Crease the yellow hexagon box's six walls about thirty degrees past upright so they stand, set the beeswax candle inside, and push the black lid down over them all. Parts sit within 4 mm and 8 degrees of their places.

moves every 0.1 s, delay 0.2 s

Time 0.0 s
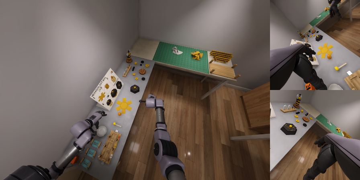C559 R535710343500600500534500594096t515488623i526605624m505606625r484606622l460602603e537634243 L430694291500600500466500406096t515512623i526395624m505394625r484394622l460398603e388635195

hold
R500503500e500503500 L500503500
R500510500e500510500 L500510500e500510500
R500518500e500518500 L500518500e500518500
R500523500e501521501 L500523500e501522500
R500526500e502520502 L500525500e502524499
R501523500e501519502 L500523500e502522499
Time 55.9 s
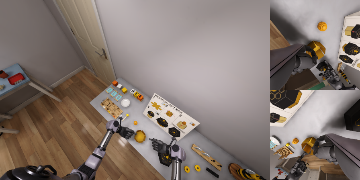C559 R532716256407500536501600500000t532578594i526610621m505540564r489538559l473536555e542656170 L497715269594497465497400501000t533422595i526391622m505460564r489463559l473464555e432657212

L493497503
hold
hold
hold
Rt500493508i500499501m500499504
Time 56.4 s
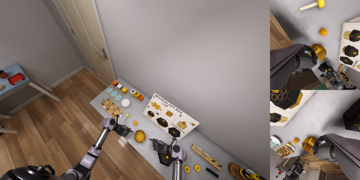C559 R532715256407500536500600501000t532578594i526610621m505540564r489538559l473536555e542656170 L492713271593500464500400500000t533422595i526390621m505460564r489463559l473464555e428656213

Rt497472524i500498502m500500522r500500501
Rt490443532i500496503m500526553r500501504l500501502
Rt487428522m500559555r500501505l500501503
Rt485436506m500559536l500501504
Rt490460497i500498501m500540510r500502504l500501503
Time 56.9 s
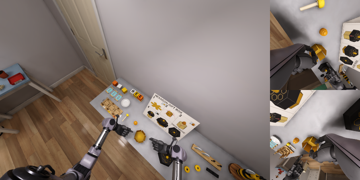C559 R532715256407500536500600501041t525528627i526607624m505560616r489538562l473536556e542656170 L492713271593500464500400500000t533422595i526390621m505460564r489463559l473464555e428656213

Rt495481496m500520500l500501502
hold
Rt499500500m500501499
R500495502505496497500t500508501i500497501m500493500 L496499500
R499488505514490492500t500512501i499493501m500490500 L490496500500499500500
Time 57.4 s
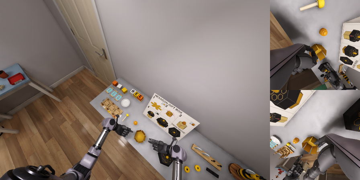C559 R532715256407500536500600501096t515488623i526605624m505605625r489540566l473538559e542656170 L492713271593500464500400500000t533422595i526390621m505460564r489463559l473464555e428656213

R499486508526482486500t500513501i499490501m500489500 L484493499500498500500
R499489510536474479500t500512500i499490500m500489500 L482490498500497500500
R501493512540470475500t500511500i499490500m500489500 L481487497500495500500
R501497512540468474500t500506500i499490500m500494500 L480483496500494500500
R503502512539467472500t500505500i499490500m500495500 L481482495500493500500
